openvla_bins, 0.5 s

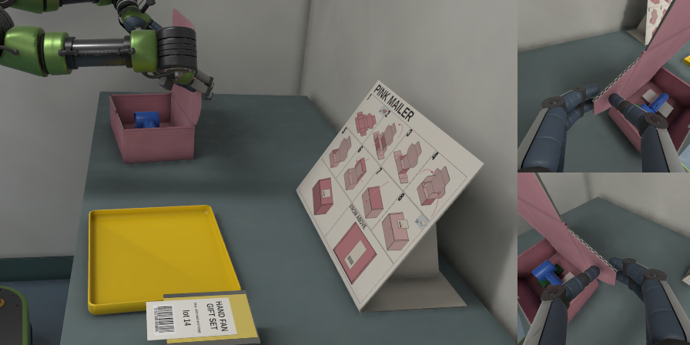R -137 -187 1283, 33 24 91, 88 26 -39, 17, tips 0 -14 145, 12 16 146, -12 24 147. L -256 -337 1577, 71 70 -1, -37 36 -85, 15, tips 0 16 145, 12 -15 147, -12 -17 147. Base. Camera 584, 9 -90 -43

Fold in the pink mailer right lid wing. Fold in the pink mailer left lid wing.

128 128 127 128 128 128 8 128 133 128 128 123 128 128 128 128 128 128 128 128 128 128 16 128 128 128 128 134 128 128 126 128 128 128 128
